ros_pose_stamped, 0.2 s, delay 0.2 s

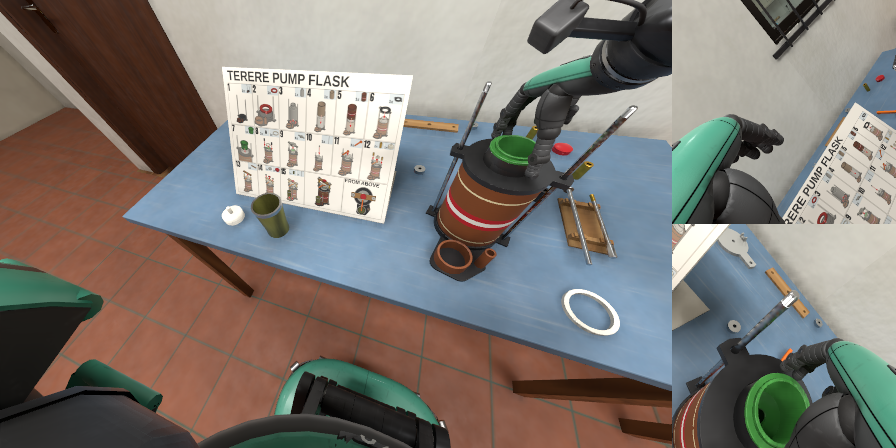R 549 -130 212, -6 -5 -100, 96 25 -7, 92, tips 15 -7 124, 24 100 125, 6 100 125, -10 41 66, -21 39 60. L 431 371 471, 30 -21 -93, -76 54 -36, 96, tips 15 12 123, 21 -106 124, 4 -106 125, -13 -107 122, -28 -104 102. Base. Head 19 41. Camera 179 27 449, 53 24 -81, 31 -95 -8
right_pose: {position: {x: 0.5487, y: -0.1303, z: 0.2122}, orientation: {x: -0.610, y: -0.792, z: 0.039, w: 0.007}}
right_gripper: {position: 0.0919}
right_thumb: {thumb_x: 0.0149, thumb_y: -0.0067, thumb_z: 0.1243}
right_index: {index_x: 0.0242, index_y: 0.1002, index_z: 0.1254}
right_middle: {middle_x: 0.0065, middle_y: 0.1002, middle_z: 0.1251}
right_ring: {ring_x: -0.0096, ring_y: 0.0406, ring_z: 0.0664}
right_little: {little_x: -0.0210, little_y: 0.0389, little_z: 0.0596}
left_pose: {position: {x: 0.4315, y: 0.3706, z: 0.4711}, orientation: {x: -0.451, y: 0.873, z: -0.162, w: 0.085}}
left_gripper: {position: 0.0960}
left_thumb: {thumb_x: 0.0151, thumb_y: 0.0120, thumb_z: 0.1231}
left_index: {index_x: 0.0211, index_y: -0.1057, index_z: 0.1242}
left_middle: {middle_x: 0.0040, middle_y: -0.1062, middle_z: 0.1253}
left_ring: {ring_x: -0.0125, ring_y: -0.1069, ring_z: 0.1215}
left_little: {little_x: -0.0281, little_y: -0.1044, little_z: 0.1022}
base: {forward: 0.0000, left: 0.0000, turn_left: 0.000}
head: {pan: 0.330, tilt: 0.721}

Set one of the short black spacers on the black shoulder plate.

right_pose: {position: {x: 0.5480, y: -0.1306, z: 0.2541}, orientation: {x: -0.609, y: -0.792, z: 0.039, w: 0.007}}
right_thumb: {thumb_x: 0.0150, thumb_y: -0.0066, thumb_z: 0.1244}
right_index: {index_x: 0.0242, index_y: 0.1001, index_z: 0.1255}
right_middle: {middle_x: 0.0064, middle_y: 0.1004, middle_z: 0.1251}
right_little: {little_x: -0.0217, little_y: 0.0396, little_z: 0.0588}
left_pose: {position: {x: 0.4313, y: 0.3705, z: 0.4712}, orientation: {x: -0.451, y: 0.873, z: -0.162, w: 0.085}}
